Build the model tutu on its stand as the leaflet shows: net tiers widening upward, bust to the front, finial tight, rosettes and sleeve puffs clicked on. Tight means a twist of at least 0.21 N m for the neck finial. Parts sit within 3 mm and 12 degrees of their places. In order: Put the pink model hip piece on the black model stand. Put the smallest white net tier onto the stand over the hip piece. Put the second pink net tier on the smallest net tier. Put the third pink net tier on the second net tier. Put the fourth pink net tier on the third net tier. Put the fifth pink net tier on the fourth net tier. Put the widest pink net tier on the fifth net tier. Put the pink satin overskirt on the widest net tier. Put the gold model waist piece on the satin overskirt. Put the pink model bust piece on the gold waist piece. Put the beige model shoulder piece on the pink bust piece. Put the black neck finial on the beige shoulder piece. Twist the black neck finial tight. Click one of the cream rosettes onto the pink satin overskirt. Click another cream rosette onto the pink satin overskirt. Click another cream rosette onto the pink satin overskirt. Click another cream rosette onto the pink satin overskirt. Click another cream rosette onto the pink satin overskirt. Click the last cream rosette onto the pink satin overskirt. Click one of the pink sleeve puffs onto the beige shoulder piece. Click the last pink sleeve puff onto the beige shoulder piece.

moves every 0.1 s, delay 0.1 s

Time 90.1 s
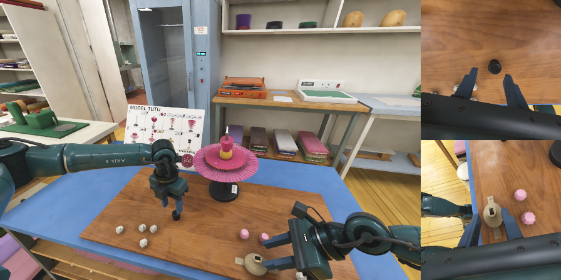C528 R533612306431571516522500597038e625547253 L470614342500600500589500454048e402546311

R487514503500499500500
R491512501
R496510501
hold
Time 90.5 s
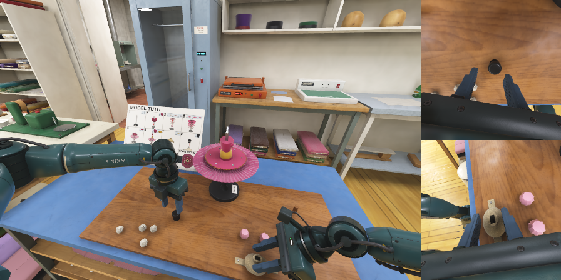C528 R529617307431571515522500598038e622550257 L470614342500600500589500454048e402546311

R500502500
R500500500500500500462
hold
hold
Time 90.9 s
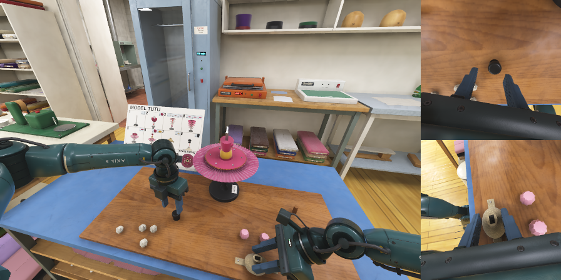C528 R529618307431571515522500598032e622550257 L470614342500600500589500454048e402546311

hold
hold
hold
R501500500
R501485500
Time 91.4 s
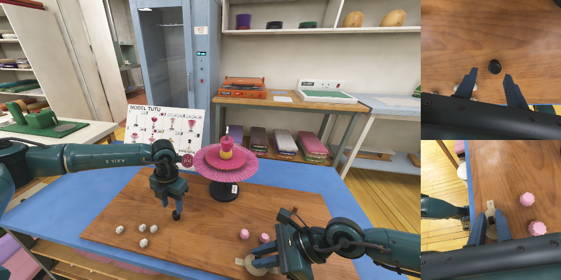C528 R529617307431570515522500598017e622550257 L470614342500600500589500454048e402546311

R500468502500502499500e503478498
R496462508500507500500e500468502 Le500501500
R494464514500513500500e496466505
R492468518500516500500
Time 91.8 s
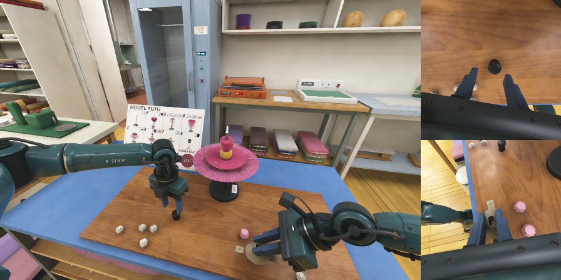C528 R528602311433571523532500595017e622537258 L470613342500600500589500454048e402546311

R492471519500518500500
R492473520500519500500
R492474520500518500500
R492474519500518500500
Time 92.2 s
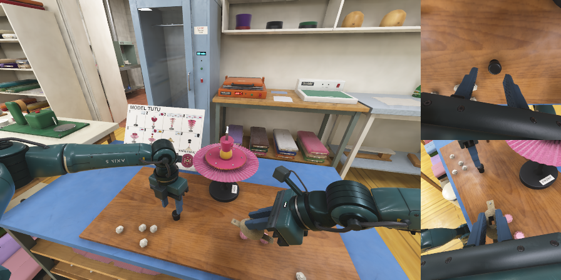C528 R524590319442571540556500583017e616524262 L470613342500600500589500454048e402546311

R493473519500519500500
R493473520500519500500
R493473520500519501500
R493473519500519501500
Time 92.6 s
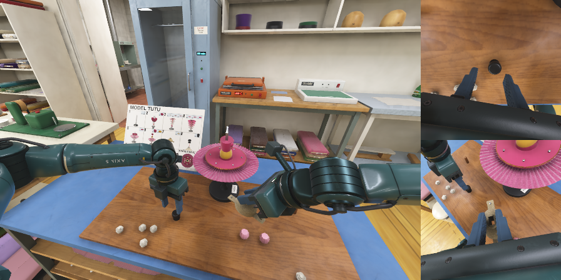C528 R521580327453571553575500566017e612520265 L470613342500600500589500454048e402546311

R492473519500518500500e478482512
R492474519500518500500e475479512
R492474519500518500500
R493473519501518500500
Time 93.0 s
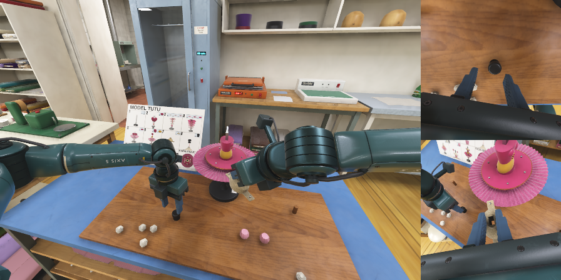C528 R517566336472571565592500540017e600511272 L470613342500600500589500454048e402546311

R493473518500518500500
R492473518500518499500
R492474519500518499500
R493474519501518500500
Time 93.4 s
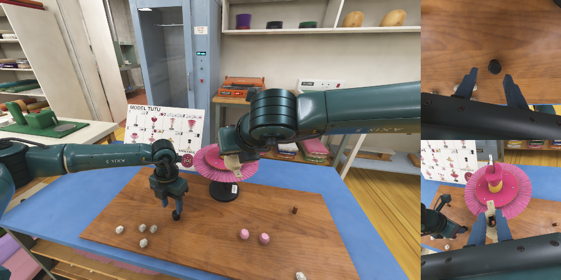C528 R513554345491571570599500513017e586504276 L470614342500600500589500454048e402546311

R493473519501518500500e464485504
R493473518500518500500
R493475516500517500500
R495485510500511500500
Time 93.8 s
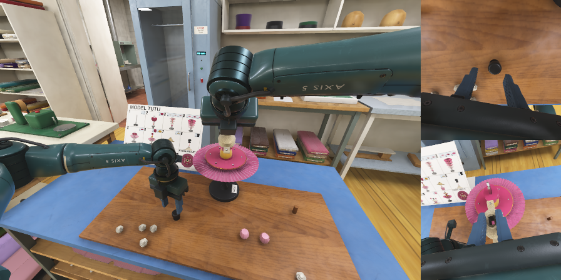C528 R510542352510571570599500485017e571499278 L470613342500600500589500454048e402546311

L500500500
R501499501501500500500
hold
R501500503
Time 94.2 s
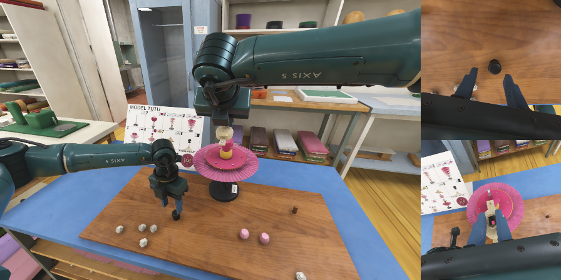C528 R510541353513571570598500482017e568499278 L470613342500600500589500454048e402546311

R504501521
R507502541
R509503551
R509502548
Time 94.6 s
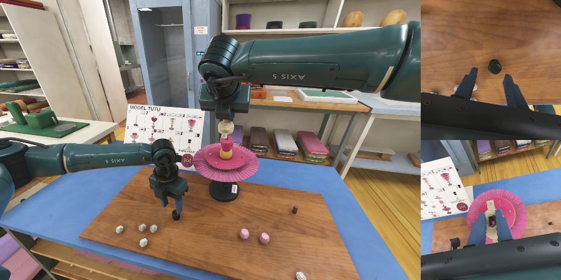C528 R513542369513571569598500482017e564505283 L470613342500600500589500454048e402546311

R506503530
R503504513
R501508503
R500513500
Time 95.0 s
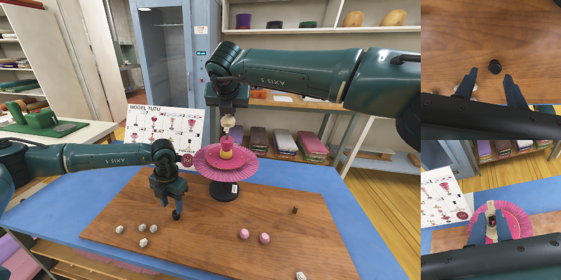C528 R514544377513571570598500482017e560509285 L470613342500600500589500454048e402546311

R500517500
R500518500
R500516500
R500515500
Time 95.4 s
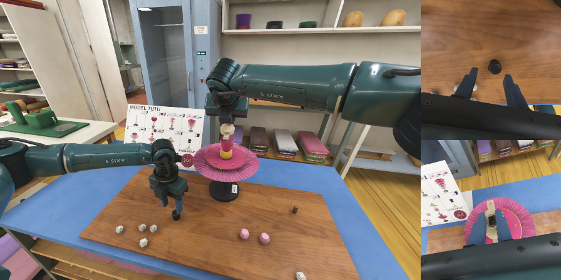C528 R514552377513570570598500482017e562512286 L470613342500600500589500454048e402546311

R500513499
R500511499
R500510499
R500507499
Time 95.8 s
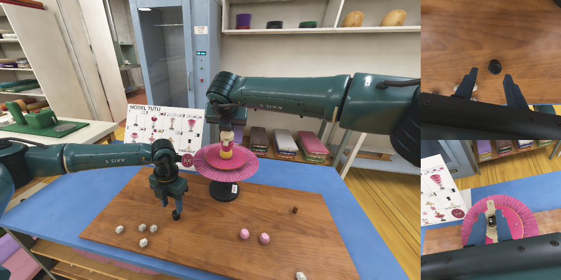C528 R514556377513570570598500482017e562513287 L470613342500600500589500454048e402546311

R500504499
hold
hold
R500503499499500500514 L504514500
L507526500
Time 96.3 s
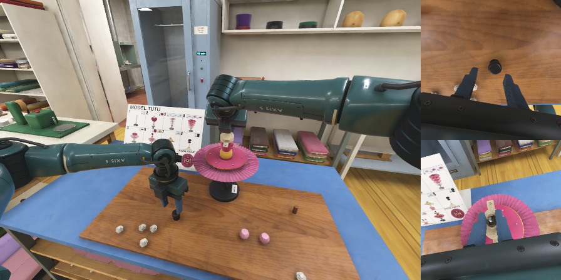C528 R514557377513570570598500482017e562514287 L470614342500600500589500454048e403547312

L505524501
R499499499 L502513501500500500460
R498485491 L500505501501500500460
R499474482500498500538 L500502500500500500460
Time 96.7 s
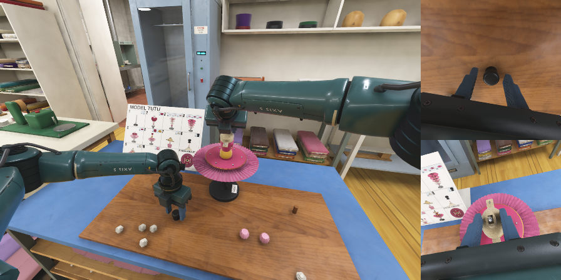C528 R514557376513571570598500482031e563512286 L472622342500600500589500454038e405550313

R508483474500492500500 L500500499500500500467
R516500469499485500500e548487484
R521510468499482500500
R522515468500482500500 L500497501
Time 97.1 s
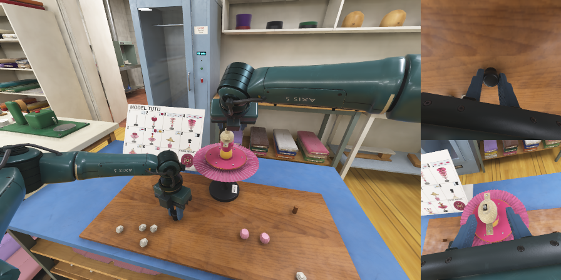C528 R519552364502571571600500498063e581507280 L472623342500600500589500454026e405550313

R521516468500482500500 L501481501500498500500
R522516468499481500500 L504464502500495500500
R522515468499481500500 L510458504500490500500
R522516468499481500500 L515460506499485500500e510483508
